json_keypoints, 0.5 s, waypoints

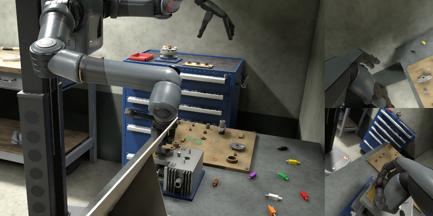R 447 -484 76, -2 5 -100, 3 100 5, 0, tips 17 35 107, 25 56 109, 6 44 74, -13 40 66. L 607 -11 362, 0 0 -100, -100 0 0, 96, tips 17 13 122, 29 -106 123, 6 -107 125, -18 -107 121. Base. Camera 523 -1417 522, -7 95 -32, 99 9 4
{"right": {"points": [449.4, -489.5, 195.7, 446.5, -494.0, 75.4, 447.1, -474.0, 76.3], "thumb": [17.3, 34.6, 107.3], "index": [24.7, 55.8, 108.8], "middle": [5.6, 44.1, 74.3], "ring": [-13.1, 40.4, 66.1]}, "left": {"points": [607.6, -11.4, 482.3, 549.4, -11.4, 362.3, 665.4, -11.4, 362.2], "thumb": [16.9, 12.6, 122.0], "index": [29.1, -106.0, 123.5], "middle": [5.6, -106.9, 124.6], "ring": [-18.0, -107.0, 121.0]}, "base": [0.0, 0.0, 0.000]}

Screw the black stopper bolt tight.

{"right": {"points": [443.2, -493.2, 195.1, 438.2, -493.2, 74.8, 454.3, -481.4, 75.8], "thumb": [18.2, 38.7, 105.7], "index": [24.8, 52.6, 107.2], "middle": [5.6, 44.1, 69.1], "ring": [-13.2, 40.4, 60.8]}, "left": {"points": [606.2, -12.3, 483.0, 548.1, -12.3, 363.0, 664.1, -12.3, 362.9]}, "base": [0.1, 0.0, 0.000]}
